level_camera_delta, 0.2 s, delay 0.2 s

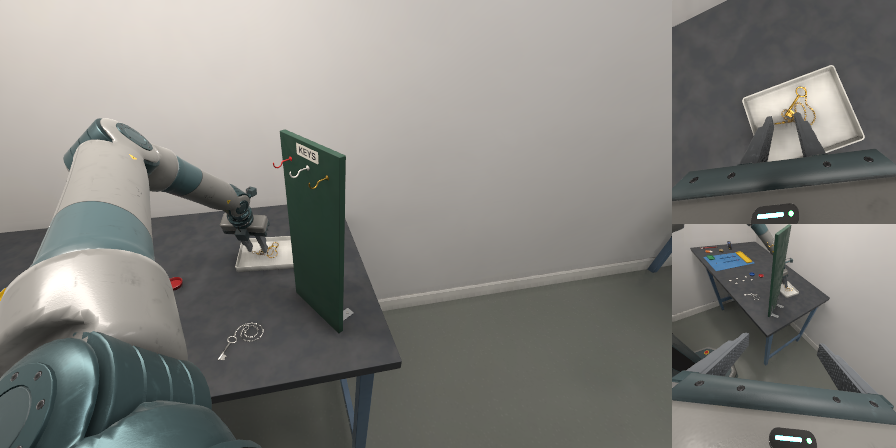R 441 231 296, -60 63 49, 59 -7 81, 128. L -261 657 819, 4 92 39, 99 0 -11, 40. Camera 1542, 0 57 82, 100 0 0

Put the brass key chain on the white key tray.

R500500500500500500500 L498457482500500500530
